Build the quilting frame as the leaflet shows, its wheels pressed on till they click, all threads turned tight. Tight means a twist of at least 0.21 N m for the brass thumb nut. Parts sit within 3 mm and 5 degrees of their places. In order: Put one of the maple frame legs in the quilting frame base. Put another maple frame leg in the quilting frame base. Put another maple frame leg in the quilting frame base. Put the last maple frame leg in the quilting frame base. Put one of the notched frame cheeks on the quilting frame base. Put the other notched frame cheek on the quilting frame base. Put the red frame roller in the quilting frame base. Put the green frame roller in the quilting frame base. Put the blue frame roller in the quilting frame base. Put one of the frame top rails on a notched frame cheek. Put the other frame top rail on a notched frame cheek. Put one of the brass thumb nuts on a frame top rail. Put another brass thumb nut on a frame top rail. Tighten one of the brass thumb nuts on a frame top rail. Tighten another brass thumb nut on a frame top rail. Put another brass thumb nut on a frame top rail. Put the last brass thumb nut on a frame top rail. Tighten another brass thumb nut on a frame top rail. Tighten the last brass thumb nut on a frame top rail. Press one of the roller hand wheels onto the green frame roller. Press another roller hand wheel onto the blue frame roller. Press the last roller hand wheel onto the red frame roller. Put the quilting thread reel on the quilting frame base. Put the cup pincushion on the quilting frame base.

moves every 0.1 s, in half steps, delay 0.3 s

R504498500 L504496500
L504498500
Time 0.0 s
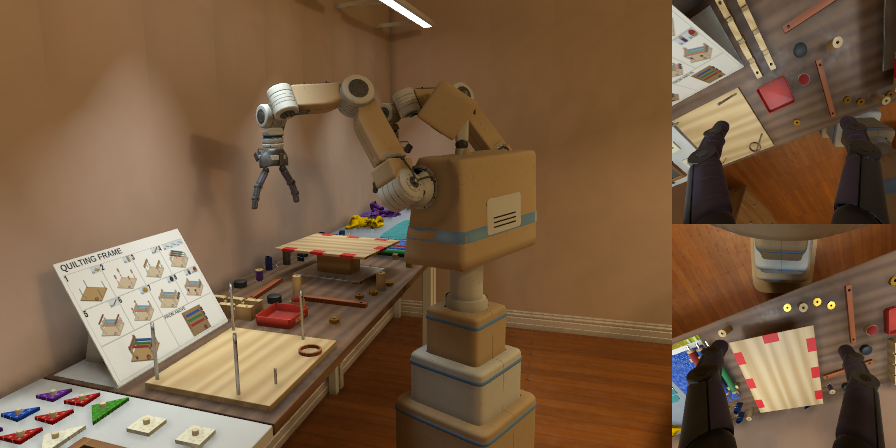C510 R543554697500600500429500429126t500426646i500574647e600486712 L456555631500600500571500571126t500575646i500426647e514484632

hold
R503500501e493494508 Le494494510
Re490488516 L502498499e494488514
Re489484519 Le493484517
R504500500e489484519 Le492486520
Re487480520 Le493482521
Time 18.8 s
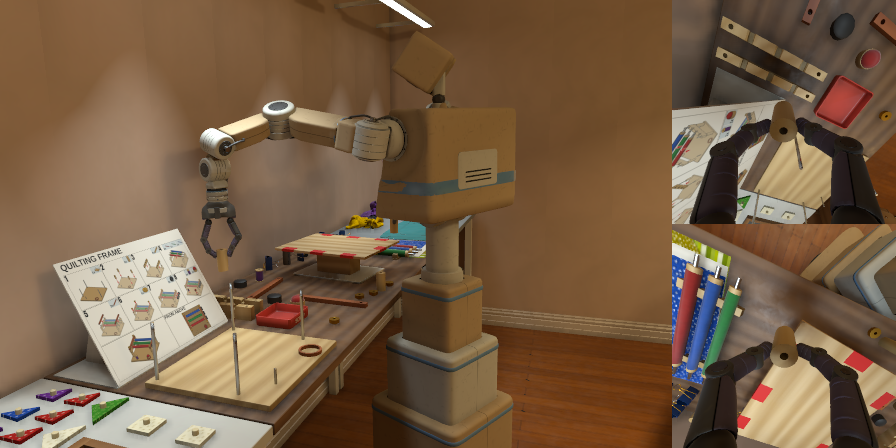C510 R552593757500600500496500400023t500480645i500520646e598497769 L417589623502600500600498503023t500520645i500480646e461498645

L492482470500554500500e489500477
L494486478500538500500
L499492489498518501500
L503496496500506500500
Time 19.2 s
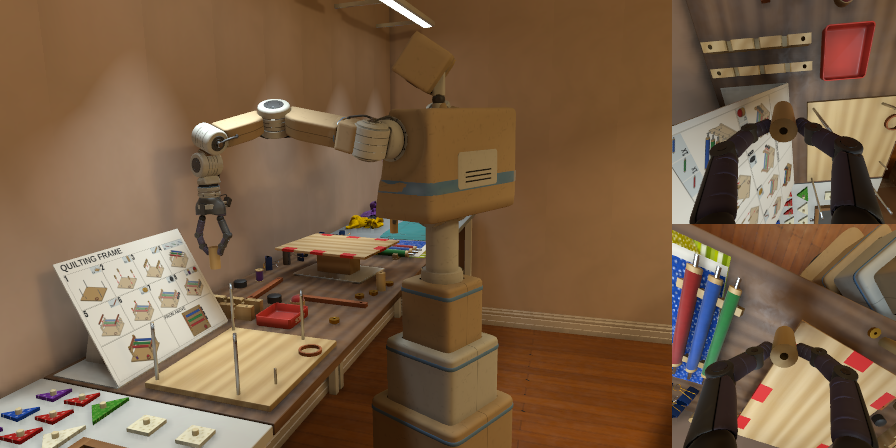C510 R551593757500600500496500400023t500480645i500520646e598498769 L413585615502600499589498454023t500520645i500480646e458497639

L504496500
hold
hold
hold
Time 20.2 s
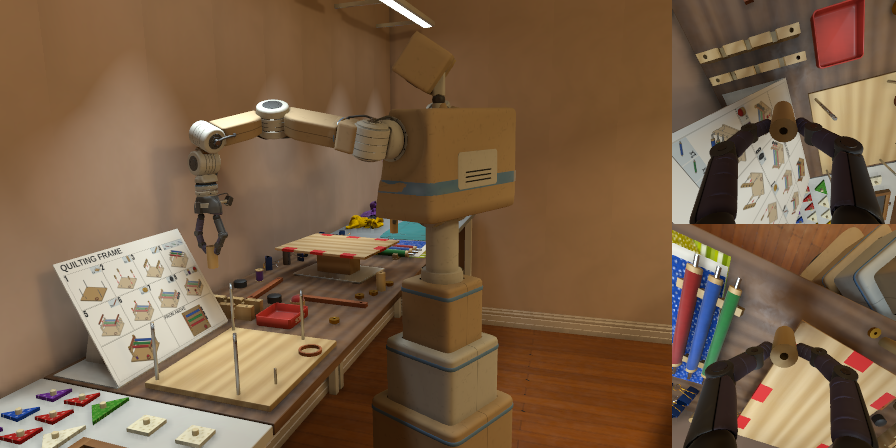C510 R552593757500600500496500400023t500480645i500520646e598498769 L413584613502600498582498443023t500520645i500480646e457498637

B499502501
B497509505
B494520510
B491530516
B488539520
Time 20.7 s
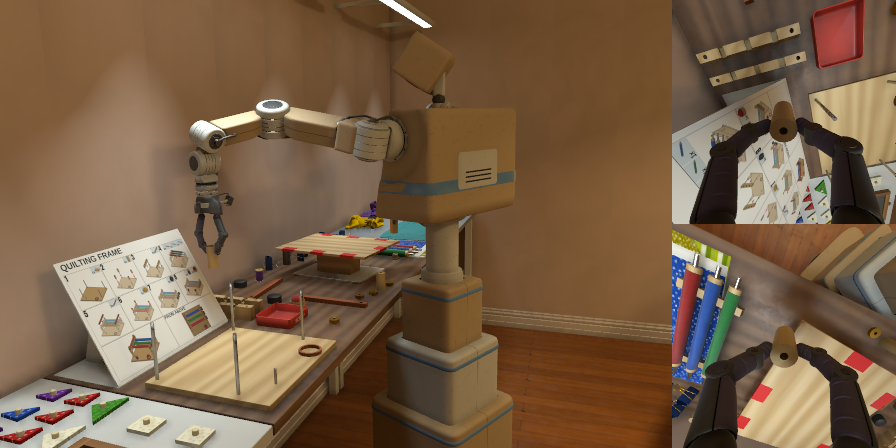C510 R551593756500600500496500400023t500480645i500520646e598498768 L413584613502600498583498444023t500520645i500480646e457498637

B486545524
B484551527
B483554529
B482556529
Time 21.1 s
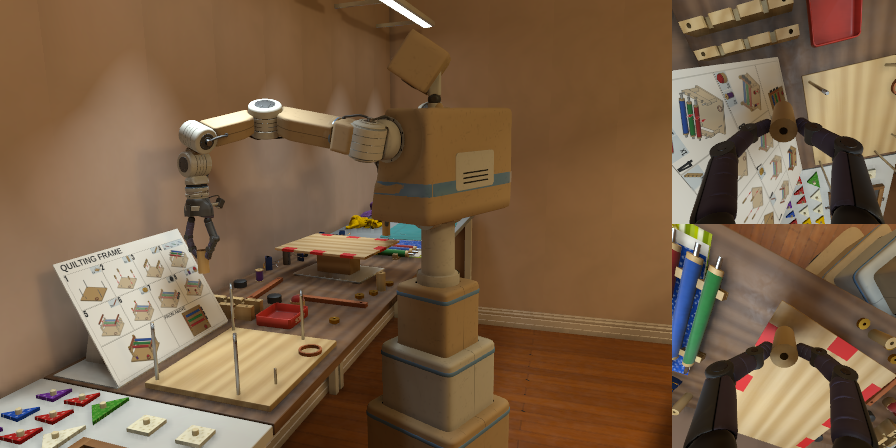C510 R541593745500600500500500400023t500480645i500520646e587497759 L409584596502600498585498447023t500520645i500480646e452498621

B482554529
B483552528
B485545524
B488538520
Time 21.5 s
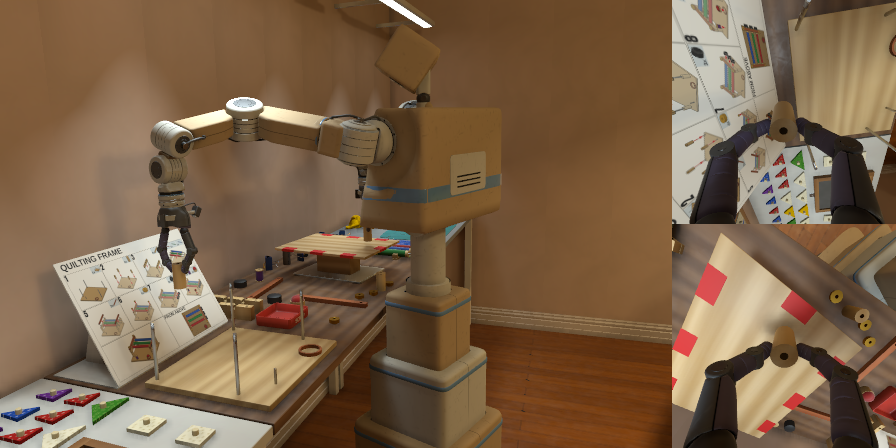C510 R523593721500600500508500400023t500480645i500520646e567498739 L402584562502600499589498454023t500520645i500480646e444498591

B491530516
B494520510
B497509505
hold
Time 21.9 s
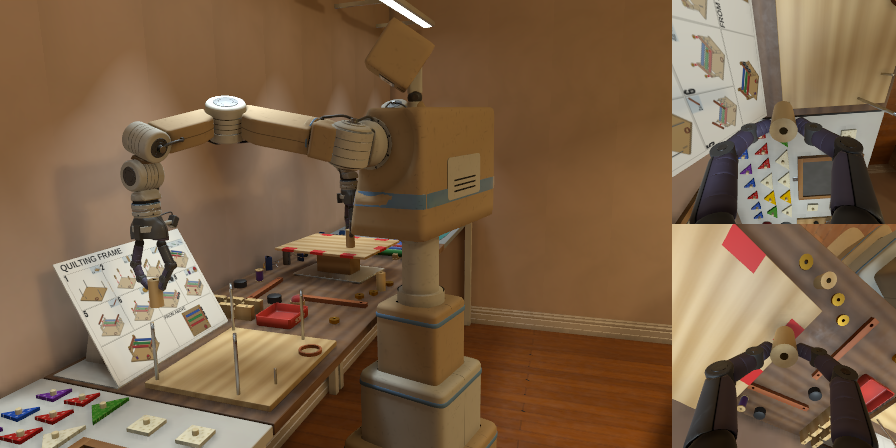C510 R508593699500600500516500401023t500480645i500520646e551498720 L399584531502600499592498461023t500520645i500480646e439497564

hold
hold
hold
hold
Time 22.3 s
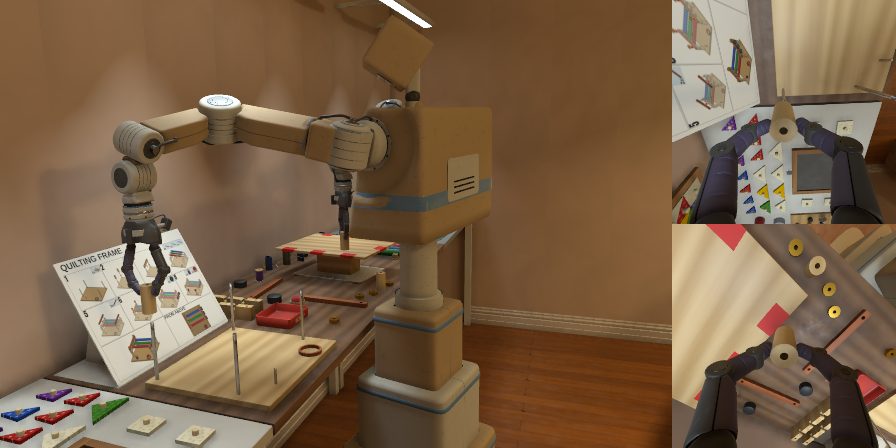C510 R504593693500600500518500402023t500480645i500520646e547498715 L399584523502600499593498462023t500520645i500480646e438497557

hold
hold
hold
hold
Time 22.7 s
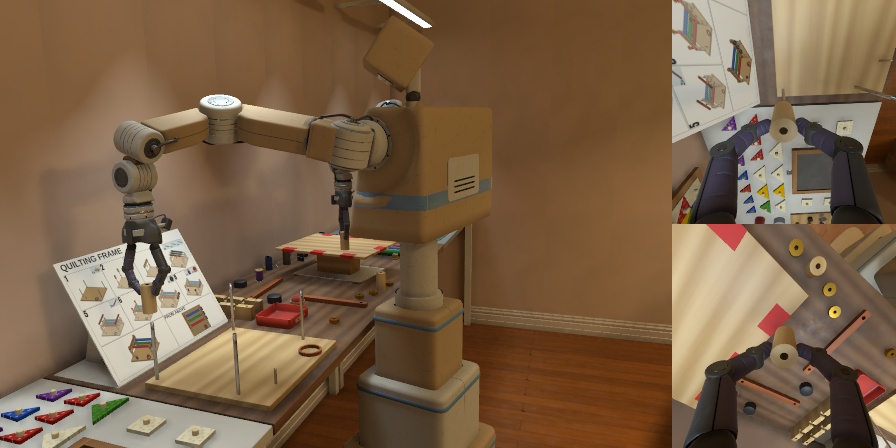C510 R504593693500600500517500402023t500480645i500520646e547498715 L399584523502600499593498462023t500520645i500480646e438498556

hold
L504496500500490500500
L504496500500480500500
L504498500500462500500
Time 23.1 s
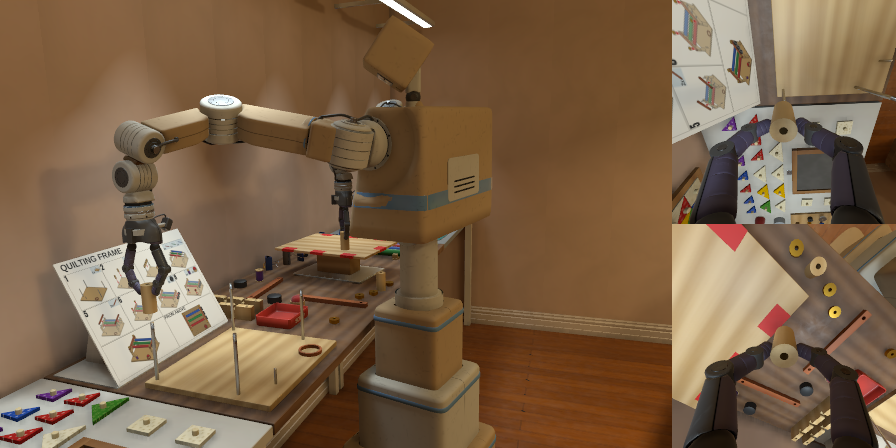C510 R504593694500600500517500402023t500480645i500520646e547498715 L399584524502600499593498462023t500520645i500480646e438498557

L503498501500446500500
L503498501500432500500
L504496500498424501500
L504498500499420503500
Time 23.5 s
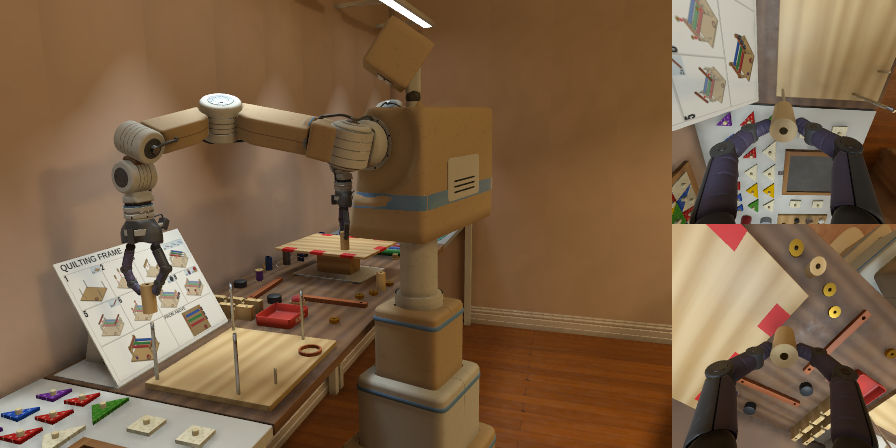C510 R504593693500600500517500402023t500480645i500520646e547498715 L399584524502600499597498476023t500520645i500480646e438497556

L505498502501418502500e504480489
L504498500500416500500
L504496500500420500500
L504498500498418501500
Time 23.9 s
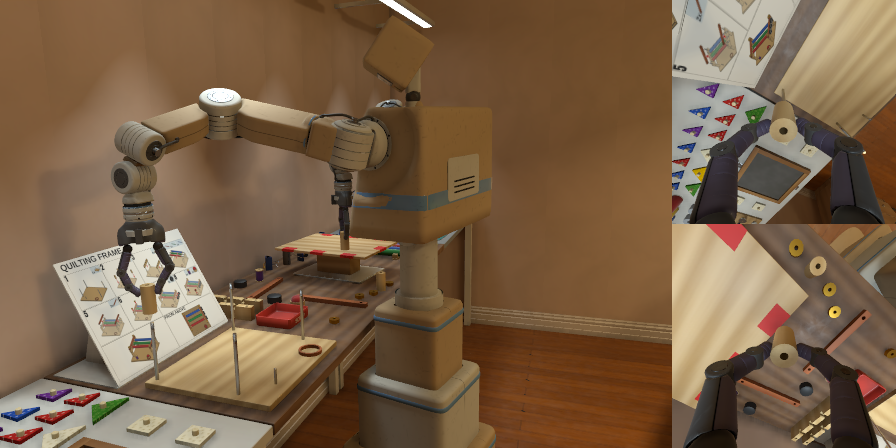C510 R504593693500600500517500402023t500480645i500520646e547498715 L399584524502600500596498528023t500520645i500480646e438494555

L505498502498418501500
L504498503500418500500e504484485
L503498501500416500500
L504498500500418500500
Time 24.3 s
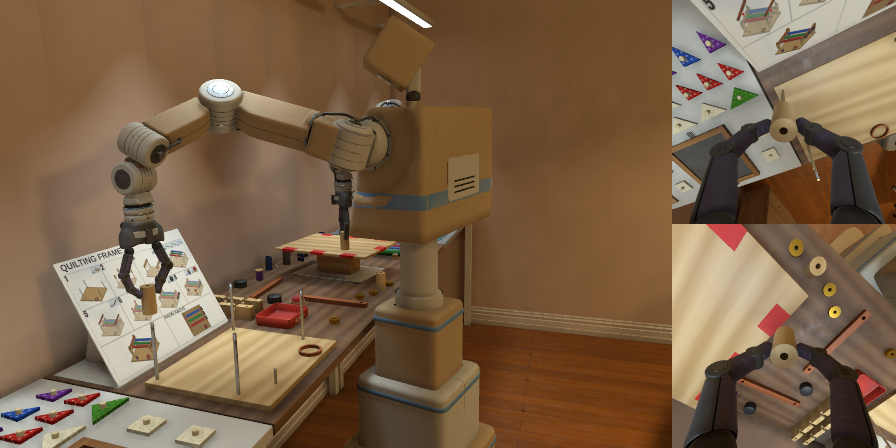C510 R504593693500600500517500402023t500480645i500520646e547498715 L399585524502600501564498577023t500520645i500480646e439490552

L504496500499420503500
L504496500498422501500
L504498503500428500500e504486485
L504504500500446500500
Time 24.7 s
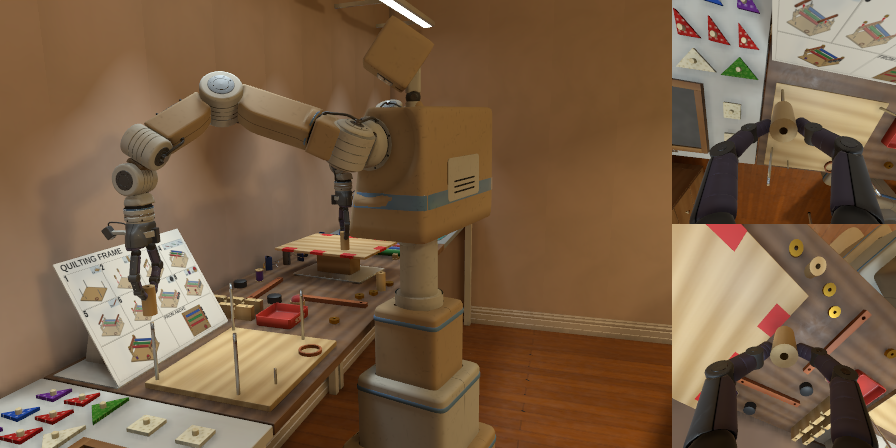C510 R504593693500600500517500402023t500480645i500520646e547498715 L399585524501600502509498600023t500520645i500480646e440487550

L504508500500466500500
L503506501498484501500
L503500501
hold
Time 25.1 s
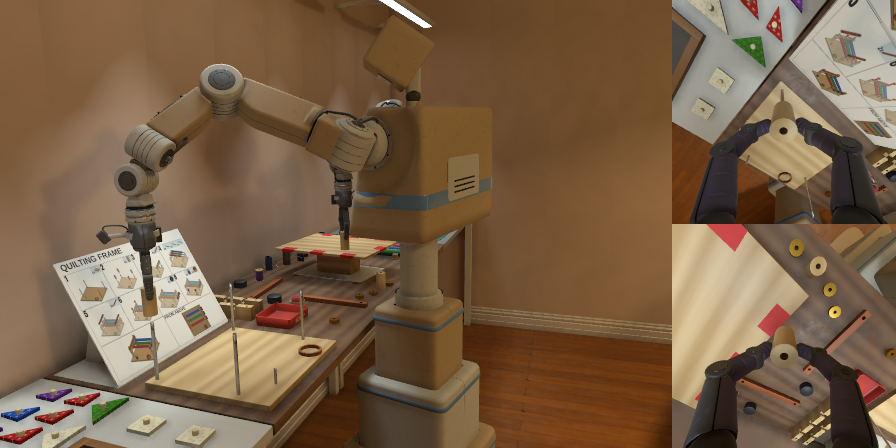C510 R504593693500600500517500402023t500480645i500520646e547497715 L399586524500600502460498592023t500520645i500480646e441484547

L504496500500500500500
hold
hold
L504502500
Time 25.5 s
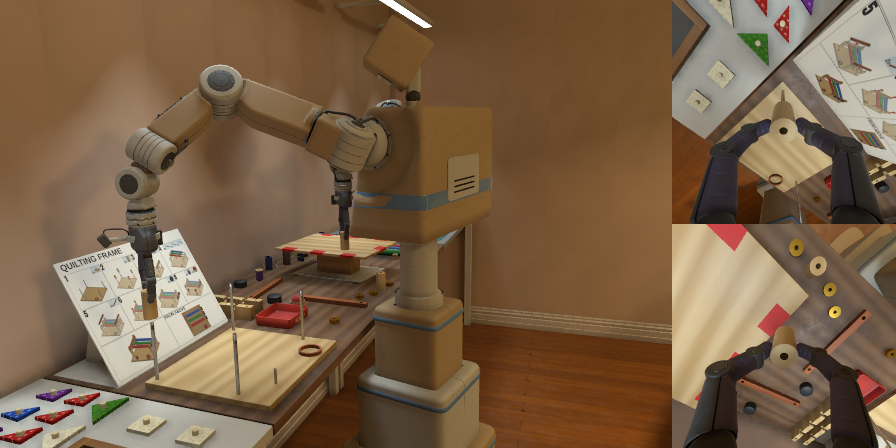C510 R504593693500600500517500402023t500480645i500520646e547498715 L399587524500600501454499589023t500520645i500480646e441484548

L504508500
L504510500
L503508501
L503508501
L504508500
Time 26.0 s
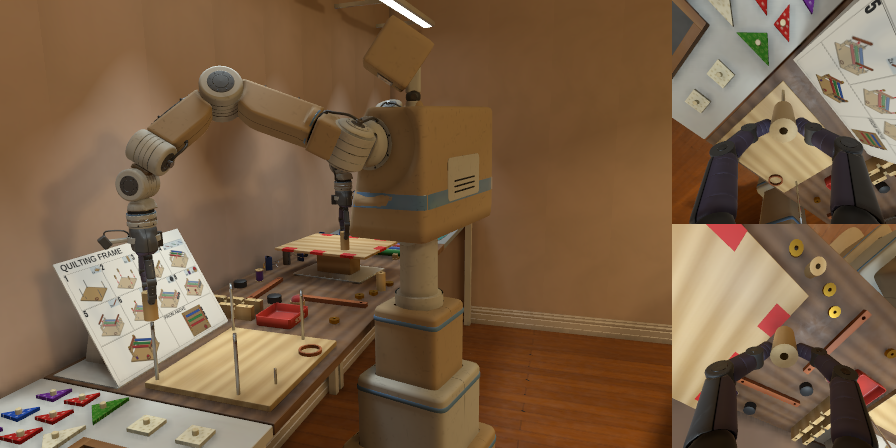C510 R504593693500600500517500402023t500480645i500520646e547498715 L400588524500600501453499588023t500520645i500480646e440485547

hold
hold
hold
L504500500504500503500
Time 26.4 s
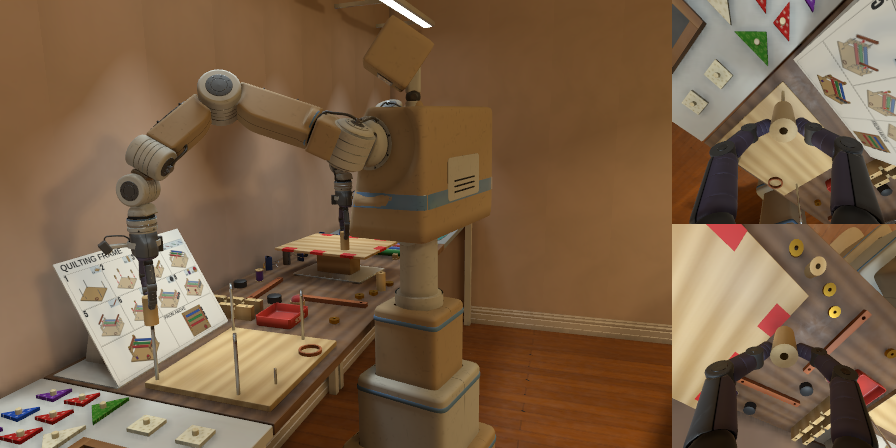C510 R504593693500600500517500402023t500480645i500520646e547498715 L400591524500600501453499589023t500520645i500480646e440487547

L505506497504500505500
L505508496504500503500
L504508498503500501500
L503508501500500500500
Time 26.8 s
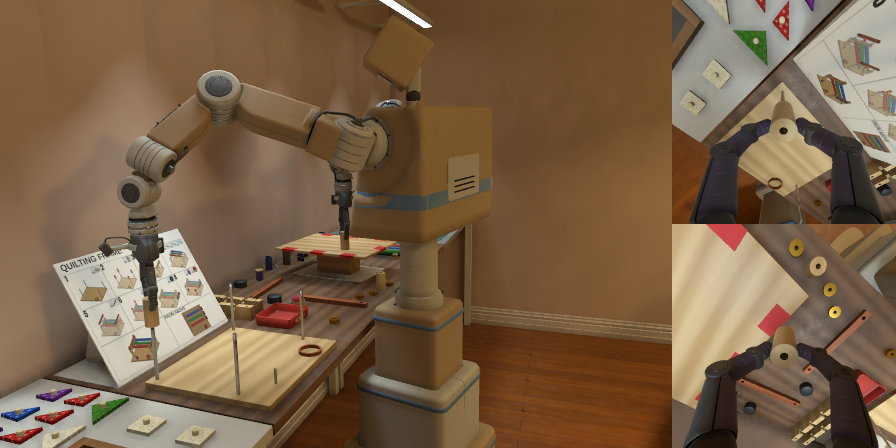C510 R504593693500600500517500402023t500480645i500520646e547498715 L400592524499600503453497588023t500520645i500480646e440487547

L502506504497500499500
L502502504
hold
hold
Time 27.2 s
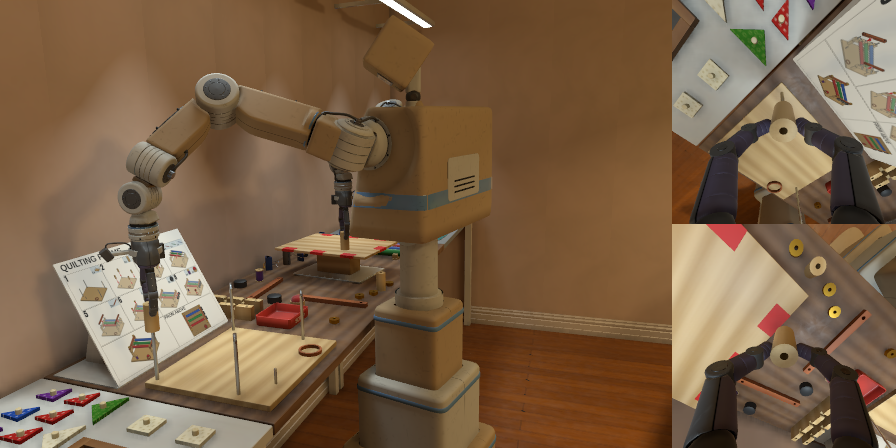C510 R504593693500600500517500402023t500480645i500520646e547498715 L400594523499600504453496588023t500520645i500480646e439489546

L504496500
L504498500
L503510501497500499500
L502526504
L502546504497500499500
L503560501e485564510
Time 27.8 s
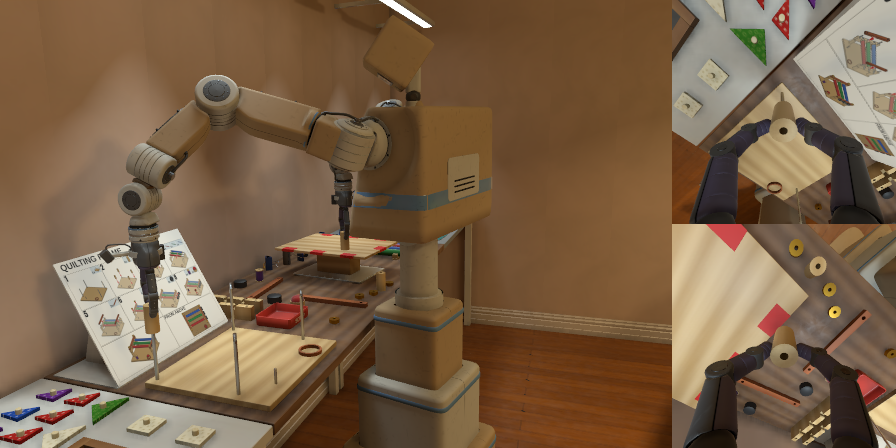C510 R504593693500600500517500402023t500480645i500520646e547498715 L400595523499600503453497588023t500520645i500480646e439489546

L504568498e485582514
L504570500e488584512
Rt500513495i500483495 L503566501e493578503
L503556501e496572502
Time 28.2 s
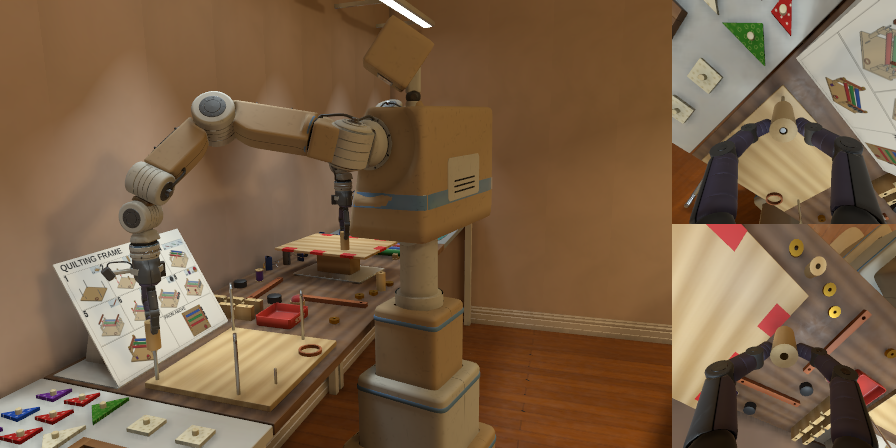C510 R504593693500600500517500402023t500480645i500520646e547498715 L400606524500600501453499588023t500520645i500480646e436498548

L504540500e501554502
Ri500481493 L505520502e500528500
L503506501e502514499
L503498501
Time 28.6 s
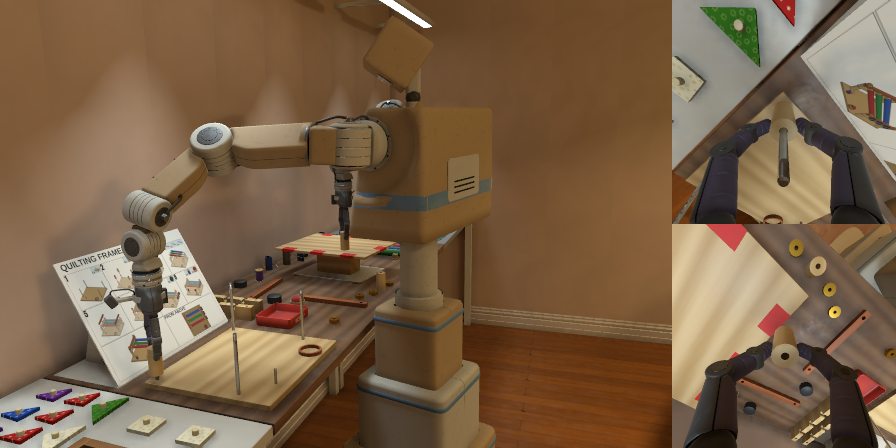C510 R504593693500600500517500402023t500481645i500520647e547498715 L400620524500600501453499588023t500520645i500480646e435514549

hold
hold
Lt500490497i500514496
Lt500497499i500505499
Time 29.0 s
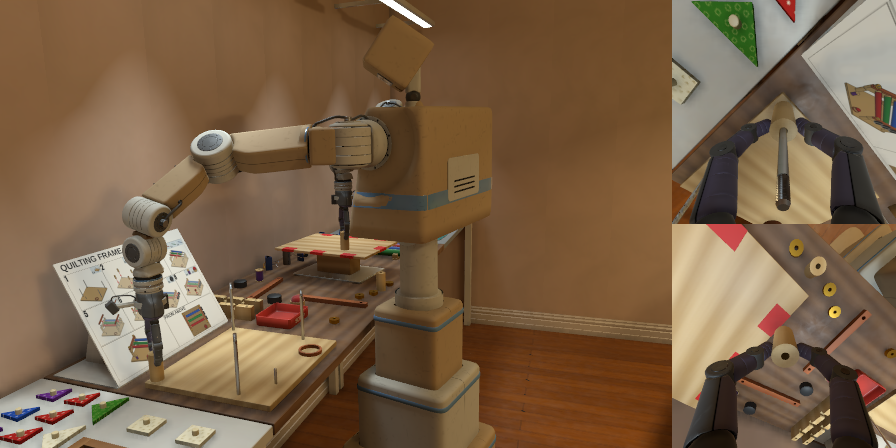C510 R504593693500600500517500402023t500481645i500520647e547497715 L400622524500600501453499588023t500520645i500480646e435518549

Lt500501500i500499500
Lt500503500i500497500
Lt500505500i500495500
hold
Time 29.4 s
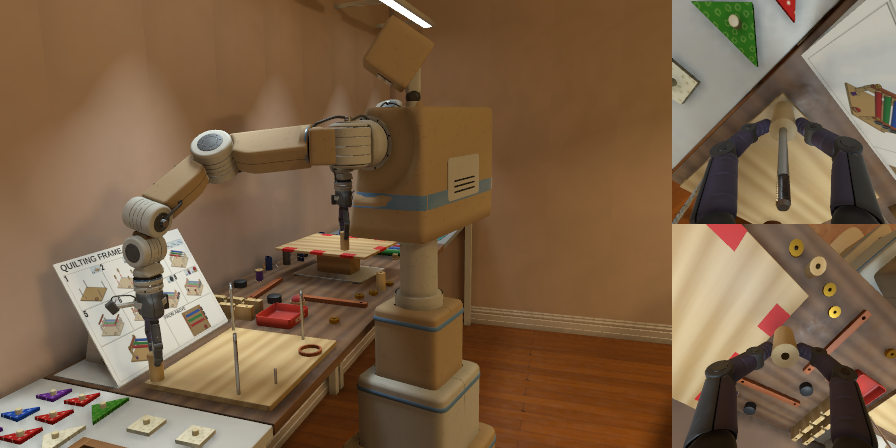C510 R504593693500600500517500402023t500481645i500520647e547498715 L400622524500600501453499588024t500520646i500479646e435518549

Lt500503500
Lt500502500
Lt500502500i500499500
hold
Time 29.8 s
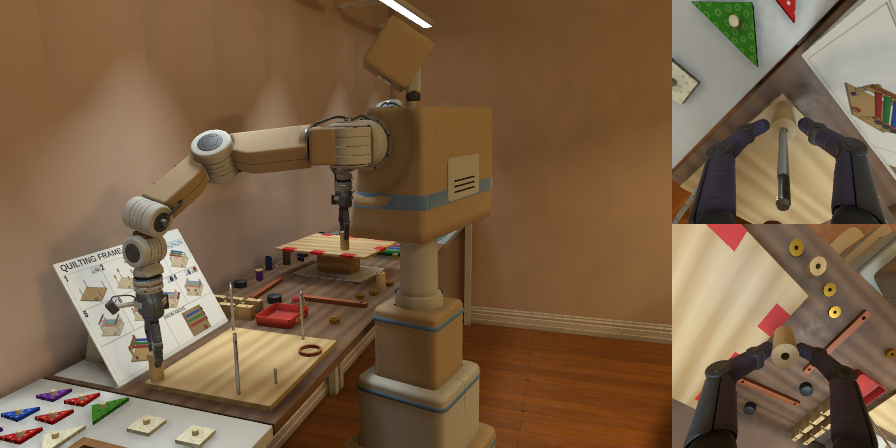C510 R504593693500600500517500402023t500481645i500520647e547498715 L400622524500600501453499588034t500525646i500474647e435518549

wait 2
R489492487 L504478500
R473486471 L504454500
R452478452501500502500 L503426501
R438474437 L504406500
R429470428 L515390499
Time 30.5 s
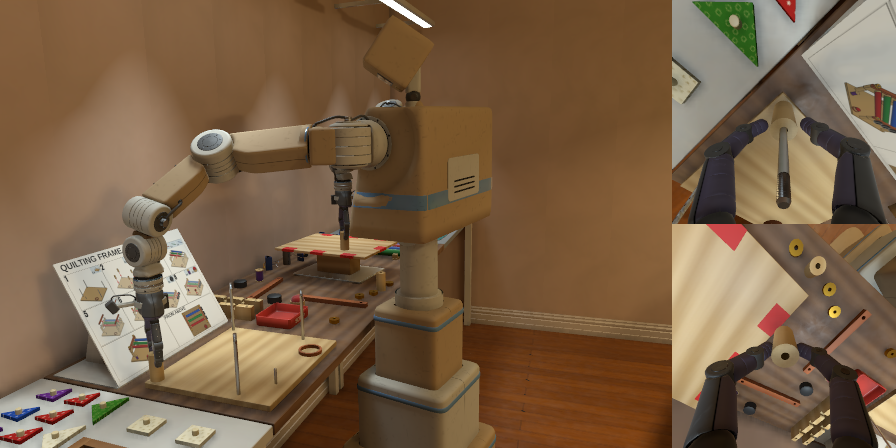C510 R503592693500600500517500402023t500481645i500520647e546497714 L400621524500600501453499588037t500527646i500474647e435517550

R428470424501500502500 L532386498
R442474439 L567410496
R459480456 L601440493499500498500e524448546
R480488476501500502500 L614458492
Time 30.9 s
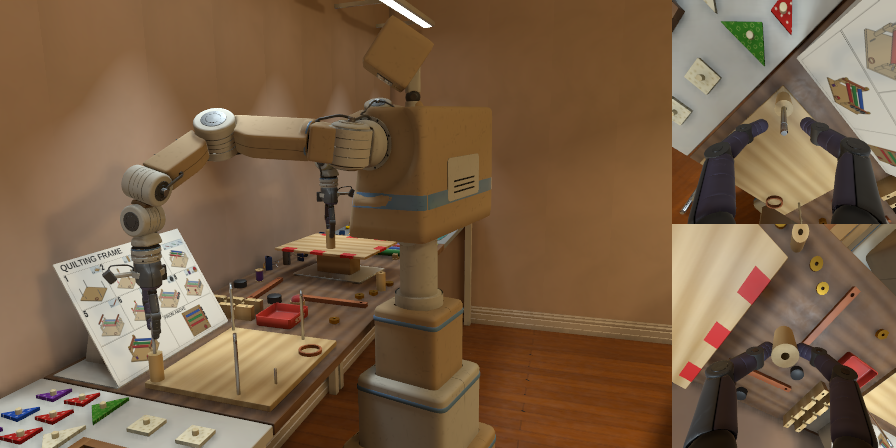C510 R491588680500600500517500402023t500481645i500520647e535496703 L401603524499600501453499588037t500527646i500474647e436504554

L612466493499500498500
L590474494
L567482496498500496500
L539490497
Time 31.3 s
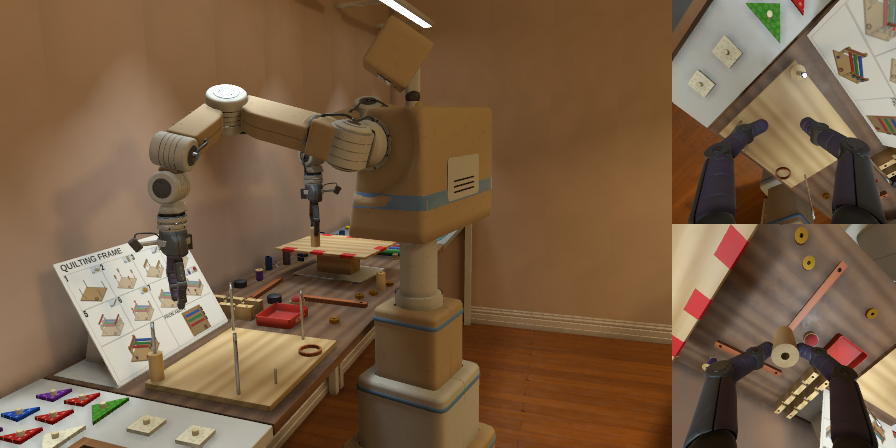C510 R481584670500600501517501402023t500481645i500520647e527495692 L418589522499600501453499588037t500527646i500474647e441491563

hold
L506496499
hold
hold
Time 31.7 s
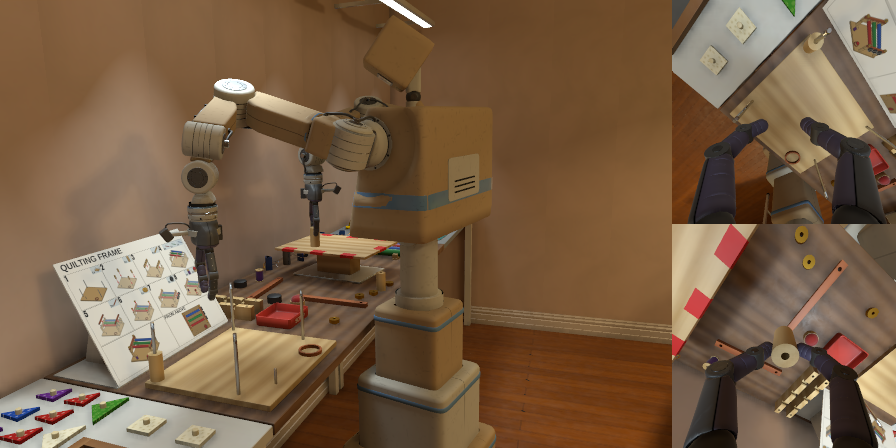C510 R481584670499600501517501402023t500481645i500520647e527495692 L431585521499600500453500588037t500527646i500474647e443489567

hold
R505496502
R506498504
hold
hold
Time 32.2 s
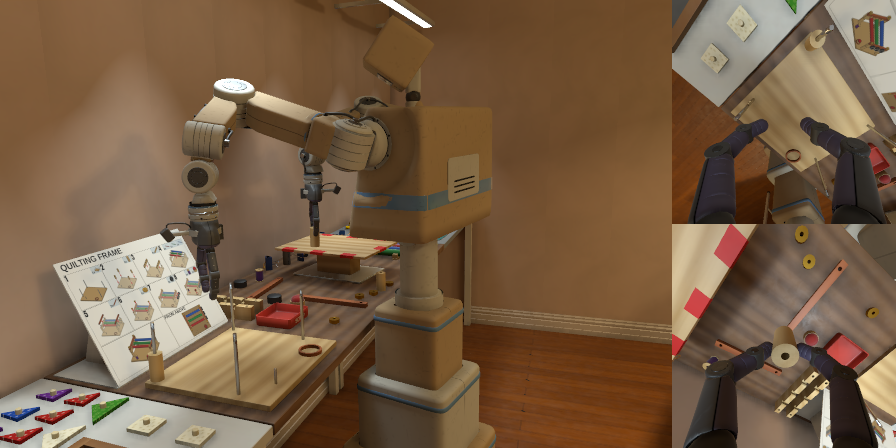C510 R481584670499600501517501402023t500481645i500520647e527495692 L432585521500600500453500588037t500527646i500474647e443489567

hold
B499501500
B496505502
B492511506
B487518510
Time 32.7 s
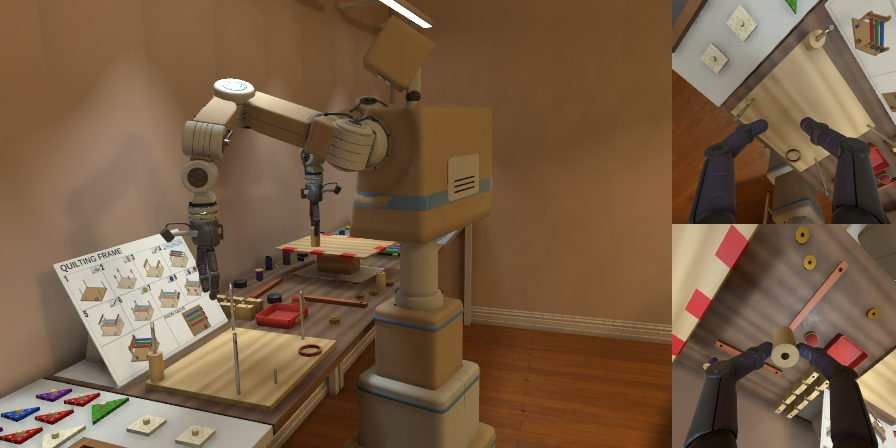C510 R481584671499600501517501402023t500481645i500520647e527495692 L432585521500600500453500588037t500527646i500474647e443489567

B482525512
B477531515
B473535518
R502496499 B470539520
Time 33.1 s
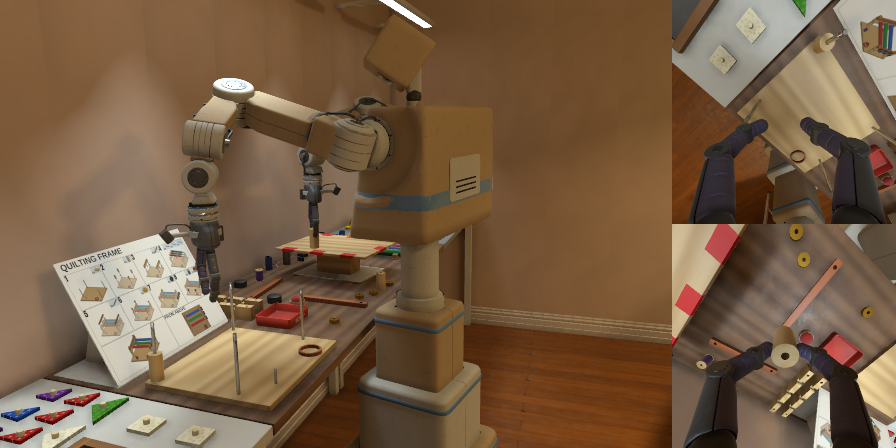C510 R480584665499600501519501402023t500481645i500520647e526495687 L433584515500600500452500588037t500527646i500474647e444489559

B467544522
B466546523
Rt500511496i500480492 B465546523
B464546523
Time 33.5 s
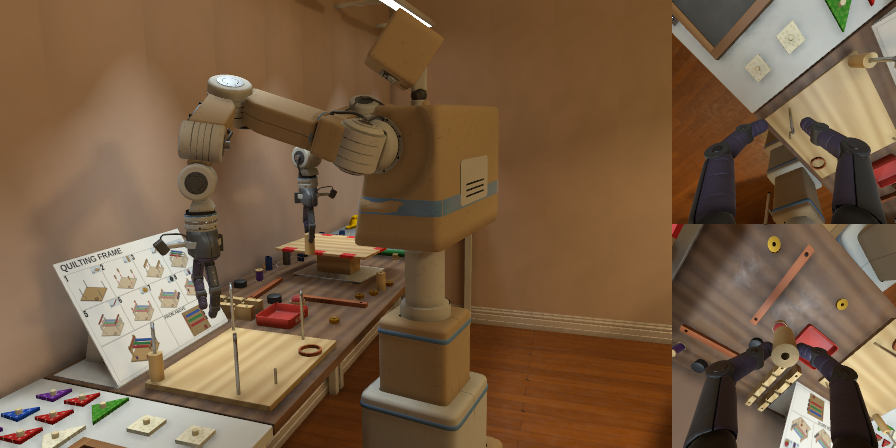C510 R477584643499600501524501403023t500481645i500520647e522495667 L438585491500600500447500585037t500527646i500474647e447489536

L504496505 B464546523
B467544522
B470540521
B472537519
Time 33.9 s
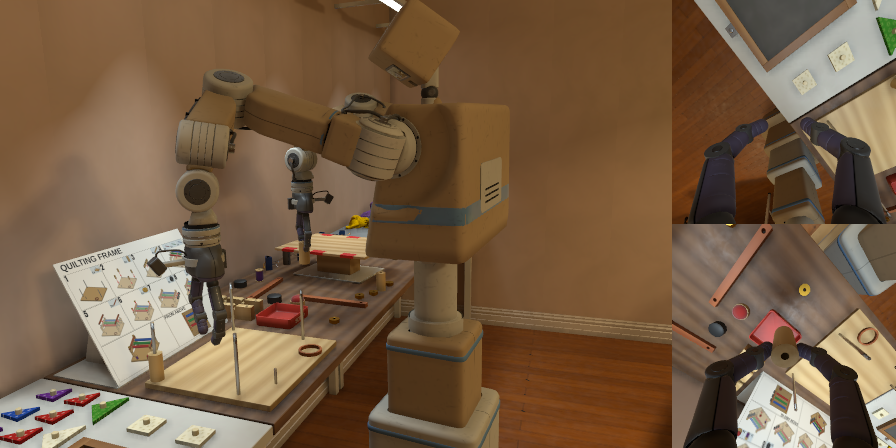C510 R475584614499600501530501405023t500481645i500520646e519495641 L446585459500600500442500581037t500527646i500474647e452489505

B475532516
B480526513
B485520511
B491513507
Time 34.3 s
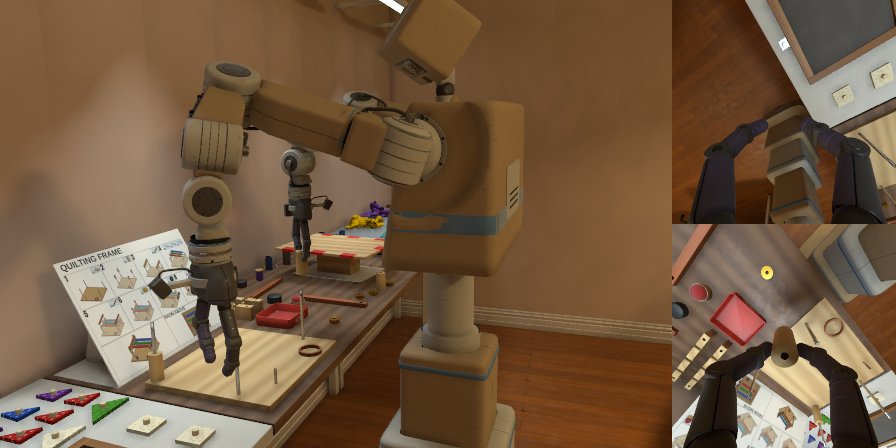C510 R476584587499600501536502407023t500481645i500520646e517495617 L456585431500600500437500578037t500527646i500474647e459489478

B496506503
hold
hold
hold
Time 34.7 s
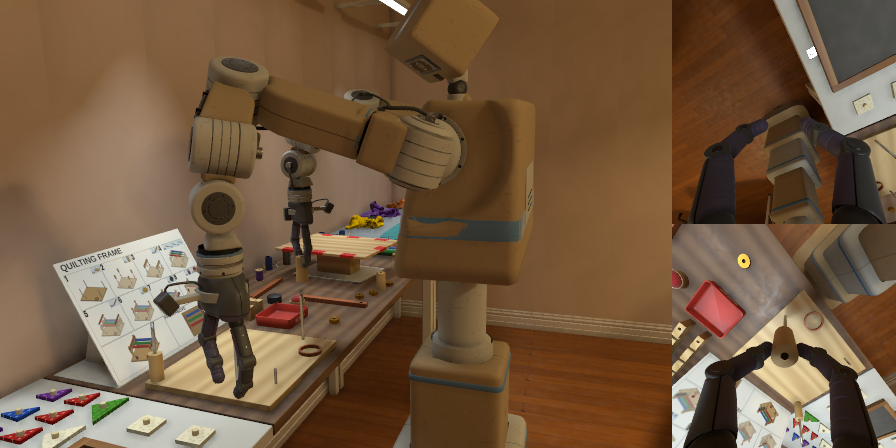C510 R476584574499600501539502408023t500481645i500520646e517495606 L462585417500600500435500576037t500527646i500474647e463489465

hold
hold
hold
hold
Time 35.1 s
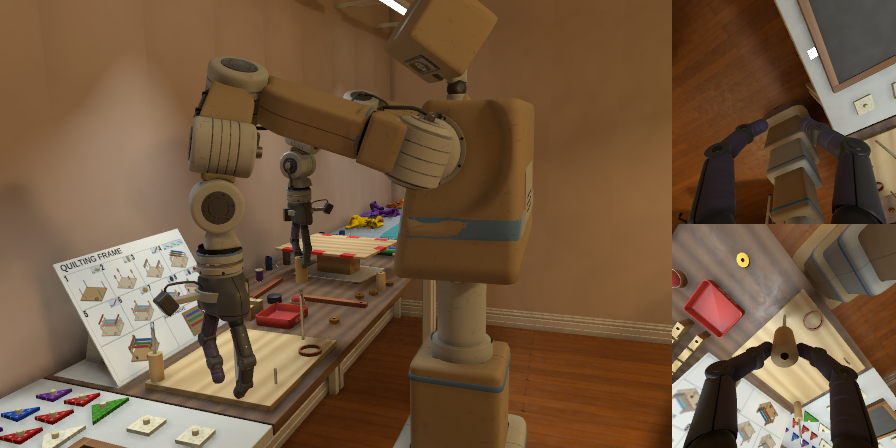C510 R476584574499600501539501408023t500481645i500520646e517495605 L462585417500600500435500576037t500527646i500474647e463489464

R502510504
R498520505
R500518504
hold
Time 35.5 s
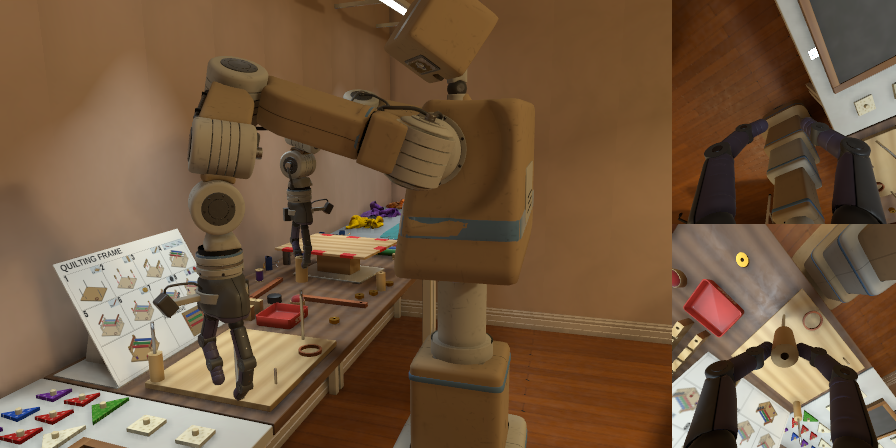C510 R476584573499600501539501408023t500481645i500520646e517495605 L462585417500600500435500576037t500527646i500474647e463489464

hold
hold
R503496501
hold
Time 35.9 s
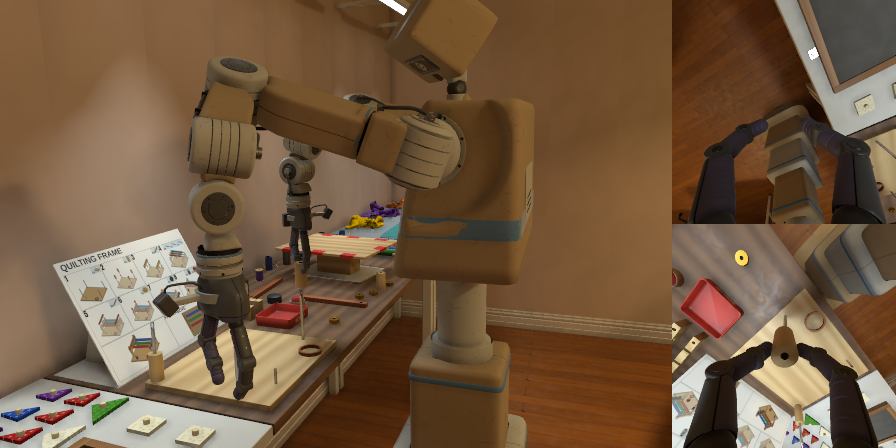C510 R476587574499600501539501408023t500481645i500520646e516497605 L462585417500600500435500576037t500527646i500474647e463489464

R500502500497500499500
R500506500494500496500
R501510502
R503510501
R504510500
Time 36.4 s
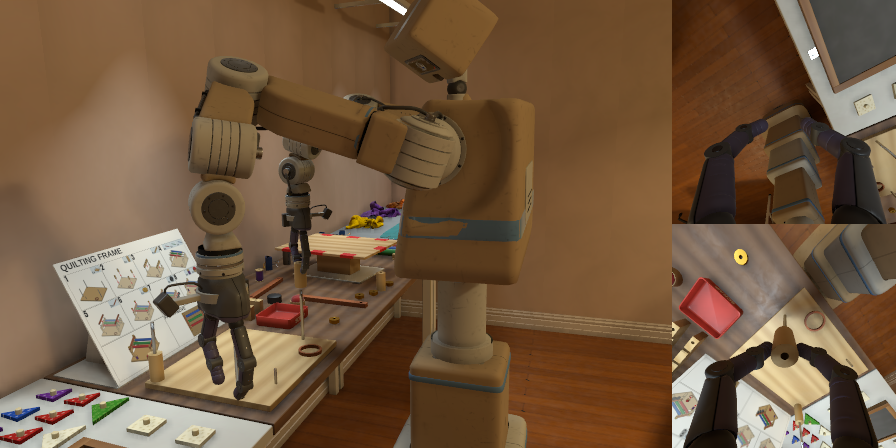C510 R475588574500600500539500408023t500481645i500520646e516497605 L462585417500600500435500576037t500527646i500474647e463489464

R504508500
R504506503
hold
hold
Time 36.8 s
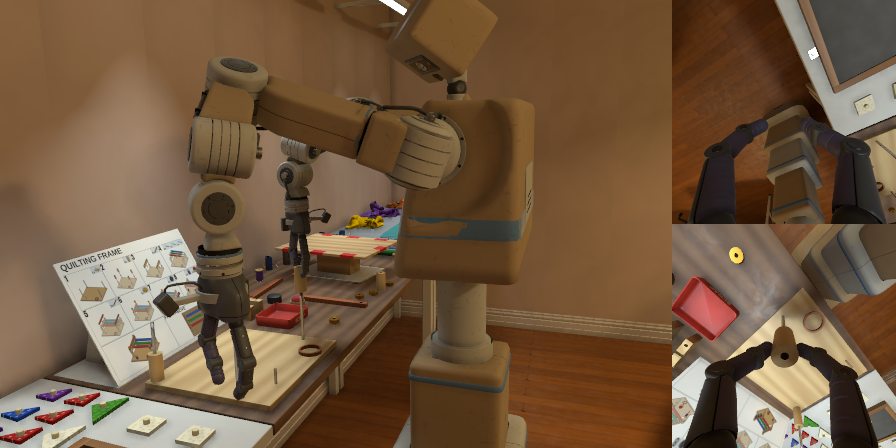C510 R475590574501600498539498408023t500481645i500520646e515499605 L462585417500600500435500576037t500527646i500474647e463489464

R504496500
hold
R504502498503500501500
R505506497505500502500
R505508497
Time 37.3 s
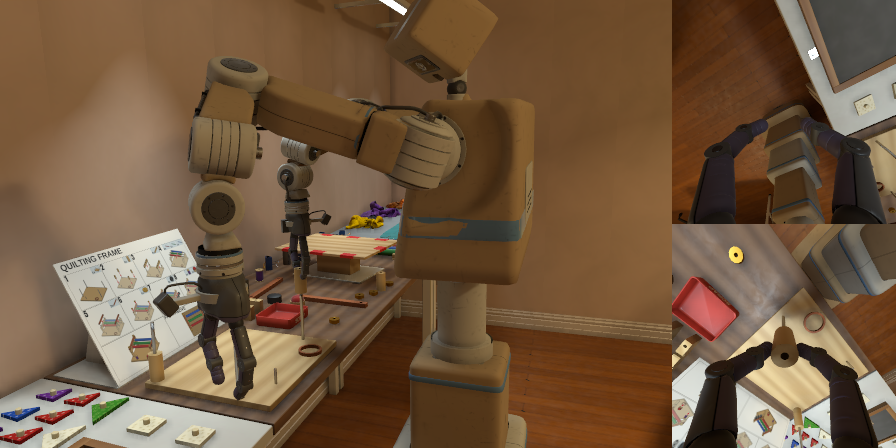C510 R475591574501600499539498408023t500481645i500520646e515500605 L462585417500600500435500576037t500527646i500474647e463489464

R504508500
R505510502
R504508503498500501500
R504504503
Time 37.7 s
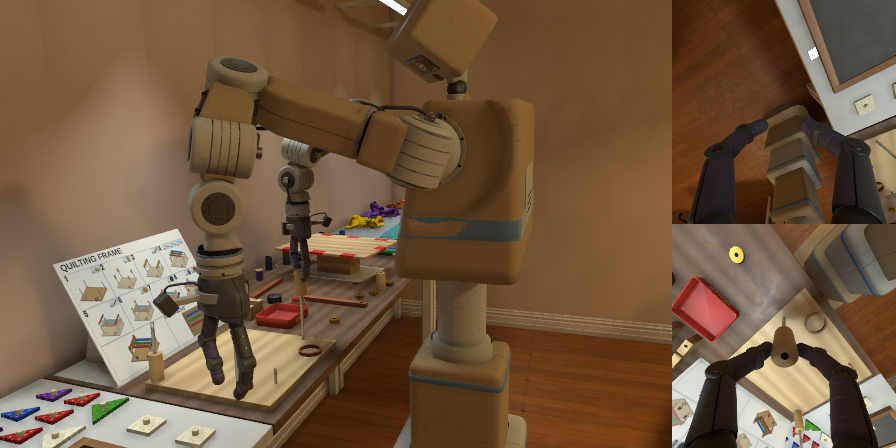C510 R475593573500600501539501408023t500481645i500520646e515501603 L462585417500600500435500576037t500527646i500474647e463489464

hold
hold
hold
hold
